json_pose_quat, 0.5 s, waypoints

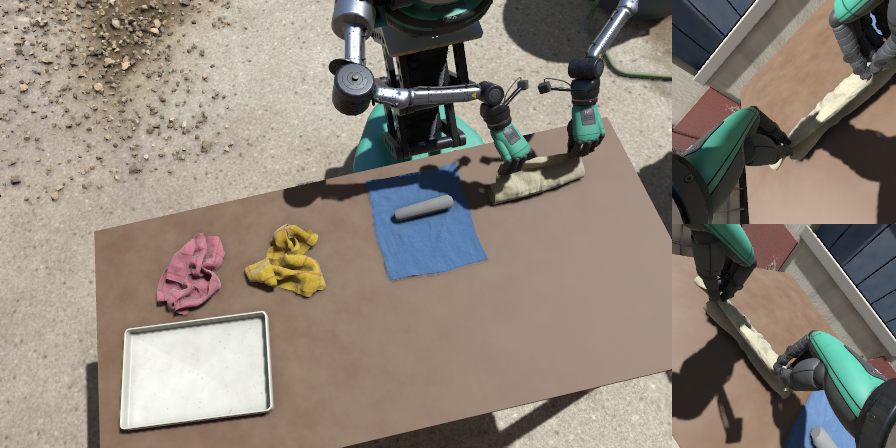R 500 75 886, 10 1 -99, 91 41 10, 0, tips 16 48 123, 24 54 126, 3 46 125, -13 47 121, -28 49 110. L 494 246 874, 9 1 -100, -99 10 -9, 0, tips 15 -43 125, 18 -56 126, 2 -48 126, -12 -47 122, -27 -49 109. Base. Camera 1146 -445 2154, -42 3 -91, 21 97 -7
{"right": {"position": [0.500, 0.075, 0.886], "rotation": [0.043, 0.541, 0.840, 0.031], "gripper": 0.000, "thumb": [0.016, 0.048, 0.123], "index": [0.024, 0.054, 0.126], "middle": [0.003, 0.046, 0.125], "ring": [-0.013, 0.047, 0.121], "little": [-0.028, 0.049, 0.110]}, "left": {"position": [0.494, 0.246, 0.874], "rotation": [0.036, -0.671, 0.740, -0.026], "gripper": 0.000, "thumb": [0.015, -0.043, 0.125], "index": [0.018, -0.056, 0.126], "middle": [0.002, -0.048, 0.126], "ring": [-0.012, -0.047, 0.122], "little": [-0.027, -0.049, 0.109]}, "base": [0.000, 0.000, 0.000]}

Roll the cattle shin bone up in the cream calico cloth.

{"right": {"position": [0.483, 0.073, 0.853], "rotation": [0.075, 0.539, 0.837, 0.054], "thumb": [0.019, 0.072, 0.110], "index": [0.019, 0.035, 0.118], "middle": [0.005, 0.039, 0.120]}, "left": {"position": [0.478, 0.244, 0.849], "rotation": [0.067, -0.670, 0.738, -0.049], "thumb": [0.019, -0.076, 0.109], "index": [0.019, -0.036, 0.118], "middle": [0.005, -0.039, 0.121]}}
